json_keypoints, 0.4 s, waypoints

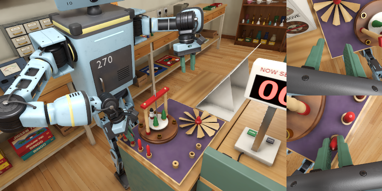R 386 -173 66, 22 21 -95, 69 -73 0, 12. L 437 173 273, 16 -8 -98, -45 -89 0, 36. Base. Camera 846 -459 665, -63 52 -58, 69 71 -10
{"right": {"points": [359.5, -198.4, 180.2, 375.3, -161.3, 66.1, 397.5, -184.9, 66.1]}, "left": {"points": [418.3, 182.2, 391.5, 424.8, 148.1, 273.2, 450.1, 198.1, 273.5]}, "base": [0.0, 0.0, 0.000]}

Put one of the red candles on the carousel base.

{"right": {"points": [356.2, -193.4, 211.7, 375.9, -160.2, 97.6, 389.7, -174.6, 97.6]}, "left": {"points": [418.8, 181.9, 391.8, 424.9, 147.5, 273.6, 450.2, 197.5, 273.6]}, "base": [0.0, 0.1, 0.000]}
